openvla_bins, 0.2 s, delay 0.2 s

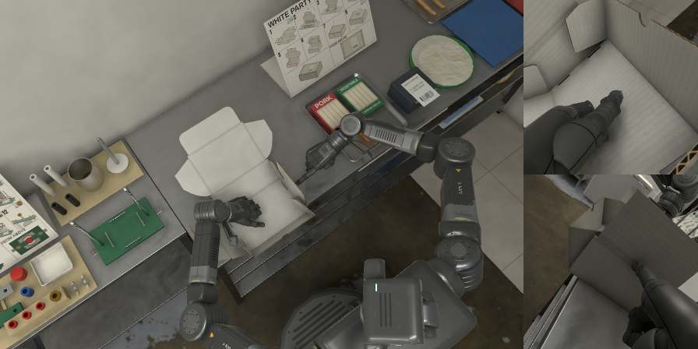R 186 -5 1525, -7 46 88, -84 45 -30, 66, tips 15 16 107, 25 150 88, 6 44 75, -10 40 66, -21 39 60. L -68 161 1502, -8 47 88, -84 45 -32, 0, tips 65 -95 80, 23 -81 105, 5 -85 111, -13 -78 106, -32 -69 91. Base. Camera 2261, -5 -40 -91

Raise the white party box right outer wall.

135 100 139 136 142 131 163 128 128 128 133 127 130 128 128 128 128 128 128 128 128 128 128 128 128 128 128 128 0 128 128 128 128 128 128 128 129 129 128 128 128 128 128 128 128 128 128
